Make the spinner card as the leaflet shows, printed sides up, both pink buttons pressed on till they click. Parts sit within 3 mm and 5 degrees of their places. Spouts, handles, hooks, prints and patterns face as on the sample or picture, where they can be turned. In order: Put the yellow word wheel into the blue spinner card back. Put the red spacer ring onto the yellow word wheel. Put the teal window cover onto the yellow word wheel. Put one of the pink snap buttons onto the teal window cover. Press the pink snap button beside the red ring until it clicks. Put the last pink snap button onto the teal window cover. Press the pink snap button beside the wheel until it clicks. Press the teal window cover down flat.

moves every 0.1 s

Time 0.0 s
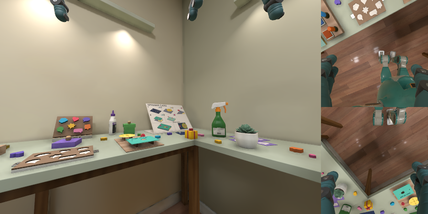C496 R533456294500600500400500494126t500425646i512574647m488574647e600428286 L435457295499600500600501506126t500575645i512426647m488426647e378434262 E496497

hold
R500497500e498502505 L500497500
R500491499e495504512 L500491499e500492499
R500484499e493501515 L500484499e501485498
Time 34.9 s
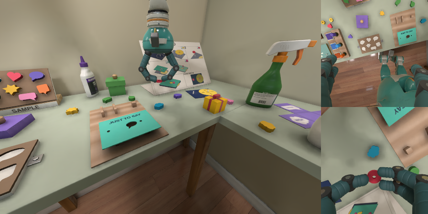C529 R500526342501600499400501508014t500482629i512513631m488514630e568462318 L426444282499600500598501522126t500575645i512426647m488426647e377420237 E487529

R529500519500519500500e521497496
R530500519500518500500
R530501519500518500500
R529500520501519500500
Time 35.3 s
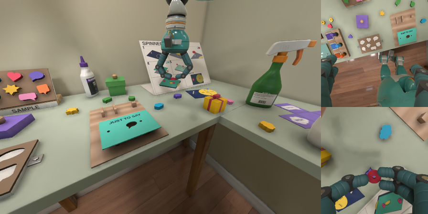C529 R513526350501600499407501536014t500482629i512513631m488514630e577462316 L426444282499600500598501522126t500575645i512426647m488426647e377421237 E487529

R529500519501519499500
R530500519500518499500
R529500519500518500500
R529502519500518500500
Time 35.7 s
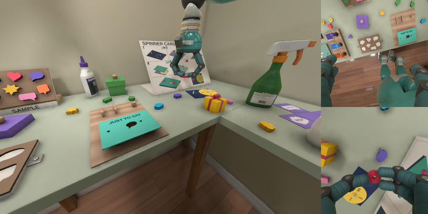C529 R526526359501600499420501561014t500482629i512513631m488514630e584462314 L426444282499600500598501522126t500575645i512426647m488426647e377420237 E487529

R528506519500518500500e510499496
R524515516501519500500
R519522512501518500500
R514527508500517500500
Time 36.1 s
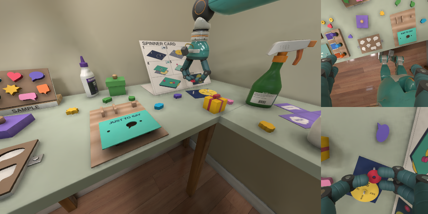C529 R537534365501600500440501580014t500482629i512513631m488514630e587464313 L426444282499600500598501522126t500575645i512426647m488426647e377420237 E487529

R509526506500515500500
R505522504500510500500
R503514502500505500500
R502507501
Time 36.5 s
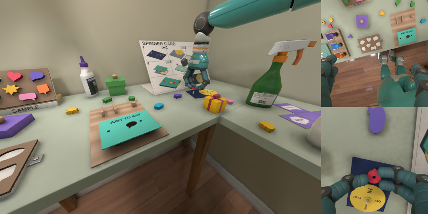C529 R539542366501600499452501588014t500482629i512513631m488514630e587468313 L426444282499600500598501522126t500575645i512426647m488426647e377420237 E487529

hold
hold
R498501499
hold
R499502500
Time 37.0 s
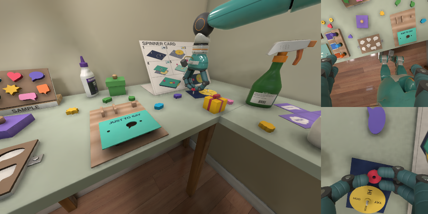C529 R538542366501600499452501588014t500482629i512513631m488514630e587469313 L426444282499600500598501522126t500575645i512426647m488426647e377420237 E487529

R500503500
R500503500
R500503500
R500503500
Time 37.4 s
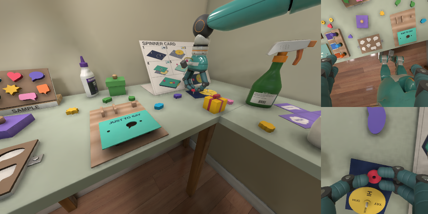C529 R538544366501600499452501587014t500482629i512513631m488514630e586469313 L426444282499600500598501522126t500575645i512426647m488426647e377420237 E487529

R500503500
R500502500
hold
hold
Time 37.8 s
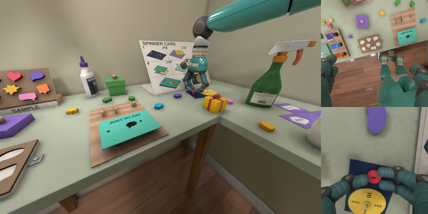C529 R538544366501600499452501587014t500482629i512513631m488514630e586470313 L426444282499600500598501522126t500575645i512426647m488426647e377420237 E487529

R500502500
R500505500
R500506500
R500505500t500501500
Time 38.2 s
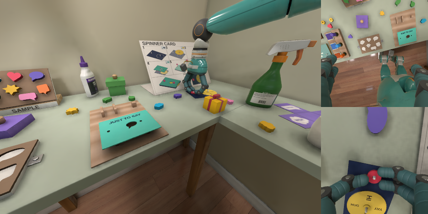C529 R538546366501600499452501587014t500482629i512513631m488514630e586471313 L426444282499600500598501522126t500575645i512426647m488426647e377420237 E487529

Rt500501500i500499500m500499500
Rt500499500i500501500m500501500
Rt500498500i500503500m500503500
Rt500496500i500504500m500504500
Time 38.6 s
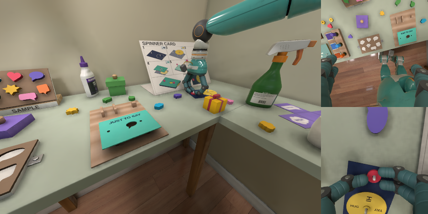C529 R538547366501600499452501587017t500481630i512514631m488516630e586471313 L426444282499600500598501522126t500575645i512426647m488426647e377420237 E487529

Rt500494500i500509500m500508500
Ri500508500
hold
Rt500499500
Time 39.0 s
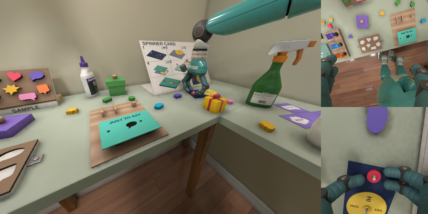C529 R538547366501600499452501587030t500476629i512523631m488523630e586471313 L426444282499600500598501522126t500575645i512426647m488426647e377420237 E487529

hold
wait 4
R500495500
R500488500t500497500i500504500m500504500
R500480500t500490502i500512503m500512504
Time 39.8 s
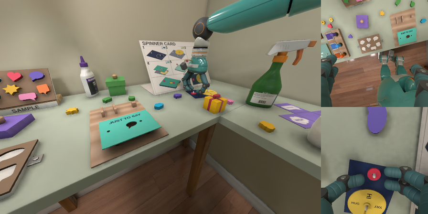C529 R538544366501600499452501588031t500475629i512524631m488524630e586470313 L426444282499600500598501522126t500575645i512426647m488426647e377420237 E487529

R499474500t500487509i500520515m500520515e504484498
R498469497t500475516i500523515m500523515e504480498
R495466494500500500500t500476512i500522509m500522509
R487472486t500481506i500516503m500515503
